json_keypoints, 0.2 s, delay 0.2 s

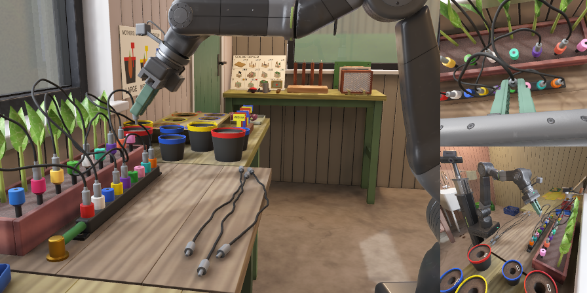R 674 -216 188, 56 -12 -82, -25 -97 -3, 12. Base. Camera 522 716 314, -2 -98 -22, -100 2 0
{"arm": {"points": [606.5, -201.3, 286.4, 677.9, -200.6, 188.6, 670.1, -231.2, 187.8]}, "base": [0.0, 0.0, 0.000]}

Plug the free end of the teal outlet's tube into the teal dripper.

{"arm": {"points": [667.5, -218.0, 238.7, 743.2, -224.7, 145.3, 738.8, -244.4, 145.3]}, "base": [0.2, 0.1, 0.000]}
